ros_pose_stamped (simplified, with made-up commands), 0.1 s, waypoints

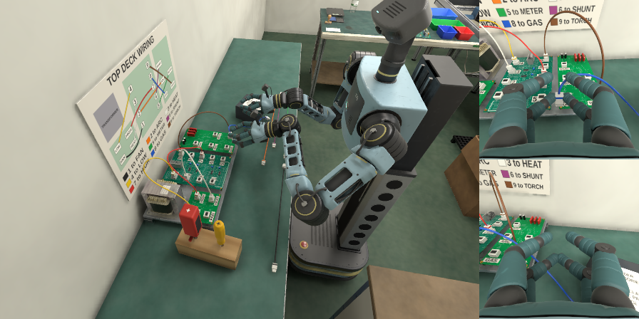R 526 -102 140, 96 4 -29, 6 -100 6, 18, tips 18 -17 131, 19 17 131, -19 2 127, -19 -7 127. L 531 91 140, 93 -2 -38, -4 -100 -4, 16, tips 19 16 131, 19 -16 130, -19 -11 130, -19 12 131. Base. Camera 371 840 822, 13 -67 -73, -98 -18 0
right_pose: {position: {x: 0.5259, y: -0.1023, z: 0.1396}, orientation: {x: 0.802, y: 0.041, z: 0.596, w: 0.008}}
right_gripper: {position: 0.0179}
right_thumb: {thumb_x: 0.0182, thumb_y: -0.0168, thumb_z: 0.1308}
right_index: {index_x: 0.0186, index_y: 0.0173, index_z: 0.1310}
right_middle: {middle_x: -0.0186, middle_y: 0.0023, middle_z: 0.1271}
right_ring: {ring_x: -0.0186, ring_y: -0.0068, ring_z: 0.1275}
left_pose: {position: {x: 0.5315, y: 0.0910, z: 0.1400}, orientation: {x: -0.829, y: 0.027, z: -0.559, w: 0.003}}
left_gripper: {position: 0.0165}
left_thumb: {thumb_x: 0.0186, thumb_y: 0.0163, thumb_z: 0.1308}
left_index: {index_x: 0.0186, index_y: -0.0163, index_z: 0.1304}
left_middle: {middle_x: -0.0186, middle_y: -0.0114, middle_z: 0.1305}
left_ring: {ring_x: -0.0186, ring_y: 0.0125, ring_z: 0.1309}
base: {forward: 0.0000, left: 0.0000, turn_left: 0.000}

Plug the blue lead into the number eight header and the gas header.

right_pose: {position: {x: 0.5253, y: -0.0420, z: 0.1326}, orientation: {x: 0.792, y: 0.022, z: 0.610, w: 0.006}}
right_gripper: {position: 0.0188}
right_thumb: {thumb_x: 0.0181, thumb_y: -0.0169, thumb_z: 0.1308}
right_index: {index_x: 0.0186, index_y: 0.0182, index_z: 0.1315}
right_middle: {middle_x: -0.0186, middle_y: -0.0307, middle_z: 0.0975}
right_ring: {ring_x: -0.0186, ring_y: 0.0272, ring_z: 0.0993}
left_pose: {position: {x: 0.5937, y: 0.0996, z: 0.1326}, orientation: {x: -0.829, y: 0.030, z: -0.558, w: 0.004}}
left_gripper: {position: 0.0169}
left_thumb: {thumb_x: 0.0186, thumb_y: 0.0165, thumb_z: 0.1308}
left_index: {index_x: 0.0186, index_y: -0.0164, index_z: 0.1304}
left_middle: {middle_x: -0.0186, middle_y: 0.0298, middle_z: 0.0972}
left_ring: {ring_x: -0.0186, ring_y: -0.0299, ring_z: 0.0977}
base: {forward: 0.0000, left: -0.0006, turn_left: 0.000}
